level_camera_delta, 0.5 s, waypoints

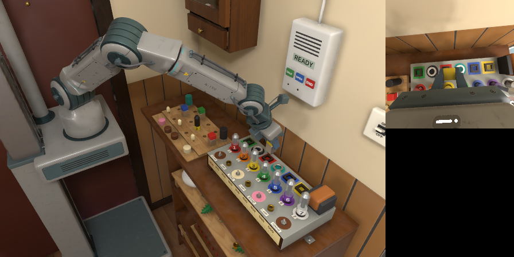R 229 618 715, 41 88 23, 48 0 -88, 25. Base. Camera 776, -3 61 79, 100 5 0

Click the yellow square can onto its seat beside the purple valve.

R570508390500500499475 B500500500
